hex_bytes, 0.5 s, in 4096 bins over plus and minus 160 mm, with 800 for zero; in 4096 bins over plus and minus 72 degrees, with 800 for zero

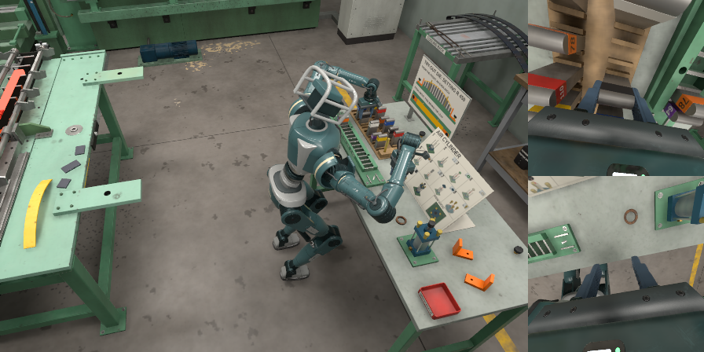R 561 1137 1045, -1 100 0, 22 0 -98, 54. L 588 1310 1703, 0 100 0, -98 0 -22, 50. Base. Camera 2229, -1 73 68, 100 1 0

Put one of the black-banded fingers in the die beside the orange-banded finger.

80080080080080080081E8328A7529800800800A34800800800
